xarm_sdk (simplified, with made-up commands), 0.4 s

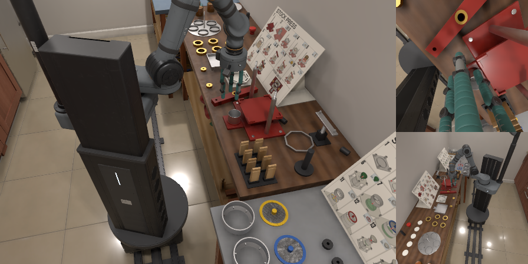R 242 -371 895, 0 0 -100, 56 -83 0, 48. Base. Camera -712 -447 1648, 68 15 -72, 21 -98 -1
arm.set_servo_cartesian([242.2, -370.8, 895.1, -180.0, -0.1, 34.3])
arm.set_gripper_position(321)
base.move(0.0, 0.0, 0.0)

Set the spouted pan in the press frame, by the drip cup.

arm.set_servo_cartesian([335.6, -328.3, 892.1, -179.8, -0.3, 47.5])
arm.set_gripper_position(146)
base.move(-0.2, -0.1, 0.0)
